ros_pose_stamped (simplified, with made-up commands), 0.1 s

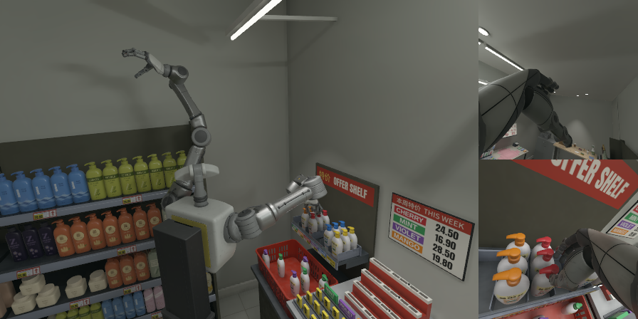R 754 -323 1084, 23 -1 -97, 33 -94 9, 35, tips 14 25 134, 26 77 135, 7 75 135, -11 44 69. L 60 357 2043, -63 76 -17, 57 29 -77, 104, tips 9 10 133, 25 -112 135, 6 -113 135, -11 -113 131. Base. Camera -729 -760 1855, 81 54 -25, 54 -84 -7
right_pose: {position: {x: 0.7538, y: -0.3230, z: 1.0838}, orientation: {x: 0.978, y: 0.174, z: 0.113, w: 0.026}}
right_gripper: {position: 0.0348}
right_thumb: {thumb_x: 0.0145, thumb_y: 0.0254, thumb_z: 0.1336}
right_index: {index_x: 0.0260, index_y: 0.0773, index_z: 0.1351}
right_middle: {middle_x: 0.0067, middle_y: 0.0754, middle_z: 0.1346}
right_ring: {ring_x: -0.0110, ring_y: 0.0443, ring_z: 0.0686}
left_pose: {position: {x: 0.0602, y: 0.3570, z: 2.0427}, orientation: {x: -0.594, y: -0.484, z: 0.003, w: 0.643}}
left_gripper: {position: 0.1037}
left_thumb: {thumb_x: 0.0088, thumb_y: 0.0100, thumb_z: 0.1331}
left_index: {index_x: 0.0249, index_y: -0.1124, index_z: 0.1349}
left_middle: {middle_x: 0.0065, middle_y: -0.1126, middle_z: 0.1353}
left_ring: {ring_x: -0.0113, ring_y: -0.1133, ring_z: 0.1313}
base: {forward: 0.0000, left: 0.0000, turn_left: 0.000}

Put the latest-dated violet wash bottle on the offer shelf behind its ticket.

right_pose: {position: {x: 0.7479, y: -0.3249, z: 1.1015}, orientation: {x: 0.975, y: 0.192, z: 0.105, w: 0.029}}
right_gripper: {position: 0.0349}
right_thumb: {thumb_x: 0.0146, thumb_y: 0.0250, thumb_z: 0.1337}
right_index: {index_x: 0.0260, index_y: 0.0771, index_z: 0.1351}
right_middle: {middle_x: 0.0067, middle_y: 0.0764, middle_z: 0.1356}
right_ring: {ring_x: -0.0110, ring_y: 0.0441, ring_z: 0.0703}
left_pose: {position: {x: 0.0604, y: 0.3570, z: 2.0427}, orientation: {x: -0.594, y: -0.484, z: 0.004, w: 0.643}}
base: {forward: 0.0000, left: 0.0001, turn_left: 0.000}
